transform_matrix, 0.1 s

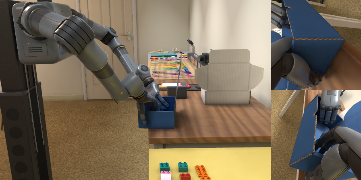R 477 -71 822, 15 2 -99, 37 93 7, 52, tips 17 14 123, 27 81 125, 6 83 124, -16 86 121. L 549 141 803, 63 2 -77, 5 100 7, 4, tips 14 -35 124, 24 -55 124, 6 -56 124, -13 -57 120. Base. Camera 511 -1220 1247, -7 97 -25, 100 6 -4
right matrix: -0.918 0.368 0.149 0.477 0.374 0.927 0.016 -0.071 -0.132 0.071 -0.989 0.822; gripper: 0.052; thumb: 0.017 0.014 0.123; index: 0.027 0.081 0.125; middle: 0.006 0.083 0.124; ring: -0.016 0.086 0.121
left matrix: -0.771 0.053 0.635 0.549 0.088 0.996 0.023 0.141 -0.631 0.073 -0.772 0.803; gripper: 0.004; thumb: 0.014 -0.035 0.124; index: 0.024 -0.055 0.124; middle: 0.006 -0.056 0.124; ring: -0.013 -0.057 0.120
base: 0.000 0.000 0.000

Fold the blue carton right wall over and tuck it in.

right matrix: -0.942 0.256 0.219 0.488 0.263 0.965 0.003 -0.073 -0.211 0.061 -0.976 0.821; gripper: 0.044; thumb: 0.017 0.020 0.123; index: 0.027 0.077 0.125; middle: 0.006 0.080 0.124; ring: -0.016 0.085 0.121
left matrix: -0.783 0.057 0.620 0.548 0.093 0.995 0.025 0.144 -0.616 0.077 -0.784 0.789; gripper: 0.000; thumb: 0.019 -0.055 0.117; index: 0.023 -0.046 0.121; middle: 0.006 -0.051 0.123; ring: -0.014 -0.057 0.120
